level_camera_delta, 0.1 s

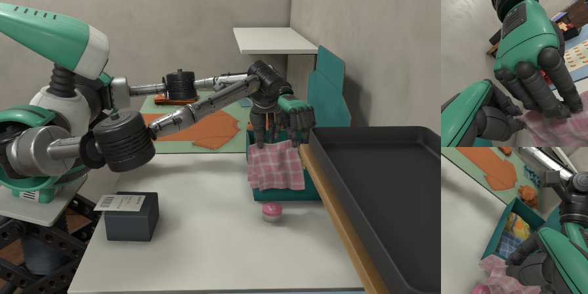R 101 409 982, 6 100 1, 8 -1 100, 0, tips 14 39 125, 21 51 126, 6 51 126, -13 49 123, -27 49 109. L 194 412 986, 14 90 -42, -33 44 83, 0, tips 14 -38 125, 21 -51 126, 1 -50 126, -13 -47 122, -28 -49 109. Base. Camera 1418, 0 40 92, 100 0 0

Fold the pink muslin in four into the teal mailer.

R524502504500500500500t507542477i498477489m499489494r500499499l500501500 L523500504493495500500t507458477i498524488m504512493r500499500l500500500 B500500500
